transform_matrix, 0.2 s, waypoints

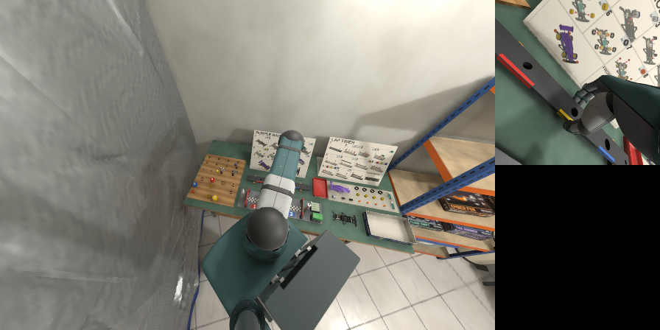R 315 -430 26, -9 -8 -99, 62 -78 0, 39, tips 14 19 125, 24 73 125, 6 73 125. Base. Camera -4 125 1053, 45 -38 -81, -65 -76 0
matrix: 0.776 0.624 -0.091 0.315 0.620 -0.781 -0.075 -0.430 -0.118 0.002 -0.993 0.026; gripper: 0.039; thumb: 0.014 0.019 0.125; index: 0.024 0.073 0.125; middle: 0.006 0.073 0.125
base: 0.000 0.000 0.000

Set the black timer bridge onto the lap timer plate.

matrix: 0.776 0.624 -0.091 0.316 0.620 -0.781 -0.075 -0.431 -0.118 0.002 -0.993 0.037; gripper: 0.024; thumb: 0.016 0.035 0.122; index: 0.023 0.066 0.124; middle: 0.006 0.067 0.123
base: 0.000 0.000 0.001
